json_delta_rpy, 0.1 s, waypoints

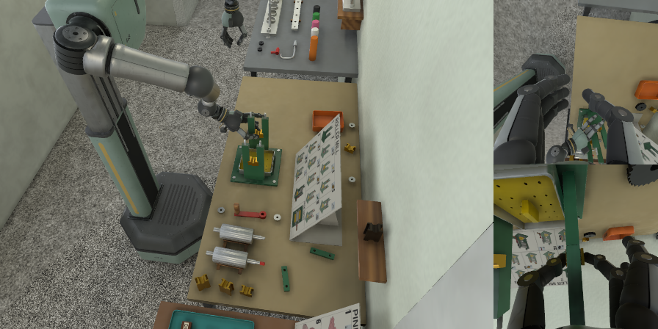R 532 13 130, 84 1 -55, -1 100 0, 19, tips 0 -20 144, 23 77 145, 0 17 146, -23 81 144. L 391 367 323, 0 -1 -100, 100 0 0, 20, tips 0 20 145, 23 -18 147, 0 -18 147, -23 -18 147. Base. Camera 710 -1050 1277, -13 61 -78, 99 15 -5

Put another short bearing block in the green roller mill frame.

{"right": {"position": {"x": 0.0, "y": 0.0, "z": -0.5}, "rotation": {"roll": 0.0, "pitch": -0.1, "yaw": 0.0}, "grip": 0.04, "thumb": {"thumb_x": 0.0, "thumb_y": -0.8, "thumb_z": 0.0}, "index": {"index_x": 0.0, "index_y": 0.8, "index_z": -0.1}, "middle": {"middle_x": 0.0, "middle_y": -1.0, "middle_z": 0.0}, "ring": {"ring_x": 0.0, "ring_y": -0.4, "ring_z": 0.2}}, "left": {"position": {"x": 0.1, "y": -0.3, "z": 0.2}, "rotation": {"roll": 0.2, "pitch": -0.8, "yaw": 0.0}, "grip": 0.17, "thumb": {"thumb_x": 0.0, "thumb_y": 0.1, "thumb_z": 0.0}, "index": {"index_x": 0.0, "index_y": -0.1, "index_z": 0.0}, "middle": {"middle_x": 0.0, "middle_y": -0.1, "middle_z": -0.1}, "ring": {"ring_x": 0.0, "ring_y": 0.6, "ring_z": 0.0}}, "base": {"forward": 0.3, "left": 0.1, "turn_left": 0.0}}
